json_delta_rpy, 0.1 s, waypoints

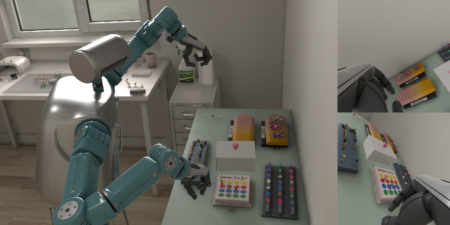R 436 -365 92, 5 3 -100, 89 46 6, 5, tips 15 32 125, 16 61 126, 6 43 74. L 521 83 337, 0 0 -100, -100 -1 0, 8, tips 18 -31 106, 18 -63 108, 6 -43 74. Base. Camera 325 -1342 879, 4 89 -45, 99 -9 -9

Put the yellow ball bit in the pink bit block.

{"right": {"position": {"x": 0.1, "y": 0.0, "z": -0.1}, "rotation": {"roll": 0.2, "pitch": 0.0, "yaw": 0.0}, "grip": 0.06, "thumb": {"thumb_x": 0.0, "thumb_y": -0.2, "thumb_z": 0.0}, "index": {"index_x": 0.0, "index_y": -0.3, "index_z": 0.0}, "middle": {"middle_x": -0.3, "middle_y": 0.0, "middle_z": 0.3}}, "left": {"position": {"x": 0.6, "y": 0.1, "z": -0.6}, "rotation": {"roll": -0.6, "pitch": -0.4, "yaw": 0.2}, "grip": 0.09, "index": {"index_x": 0.6, "index_y": 0.4, "index_z": 0.0}, "middle": {"middle_x": 0.0, "middle_y": -0.4, "middle_z": -1.0}}, "base": {"forward": -4.1, "left": 42.3, "turn_left": 0.0}}
